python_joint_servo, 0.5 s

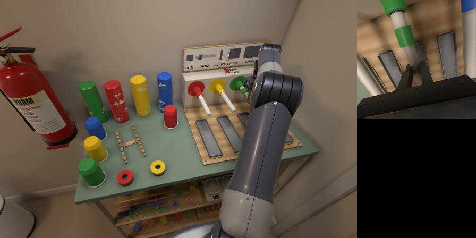R joints 33 55 36 0 89 -33, 580 -337 135, 0 -1 -100, 0 -100 1, 20. Torso joints 407. Base. Head -12 44. Camera 22 135 637, 70 -15 -70, -21 -98 0
arm.servo_j([0.575, 0.962, 0.626, -0.004, 1.545, -0.578])
arm.gripper.move(0.020)
torso.move(0.407)
base.move(0.000, 0.000, 0.000)
head.move(-0.210, 0.768)

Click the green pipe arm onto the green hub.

arm.servo_j([0.555, 1.042, 0.476, -0.004, 1.614, -0.559])
arm.gripper.move(0.000)
